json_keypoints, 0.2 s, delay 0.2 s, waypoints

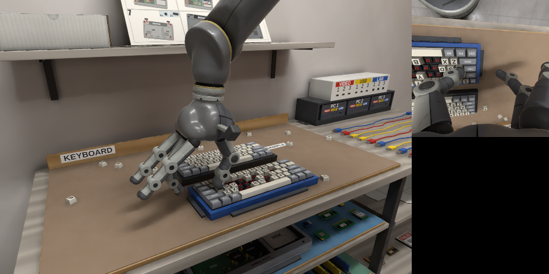R 532 -8 71, 5 12 -99, 38 92 14, 70, tips 0 -48 174, 30 124 157, 0 45 177, -30 124 157. Base. Camera 203 349 352, 61 -71 -35, -76 -65 -2
{"arm": {"points": [525.2, -23.2, 190.2, 514.6, -49.5, 65.2, 548.7, 33.0, 77.4], "thumb": [0.0, -48.0, 174.4], "index": [30.3, 124.4, 157.0], "middle": [0.0, 45.4, 176.5], "ring": [-30.3, 124.3, 157.2]}, "base": [0.0, 0.0, 0.000]}

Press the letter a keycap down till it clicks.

{"arm": {"points": [525.2, -22.5, 166.7, 514.2, -48.7, 41.7, 548.3, 34.1, 54.0], "thumb": [0.0, -48.8, 175.6], "index": [30.3, 124.5, 157.0], "middle": [0.0, 45.4, 176.7], "ring": [-30.3, 123.8, 157.4]}}
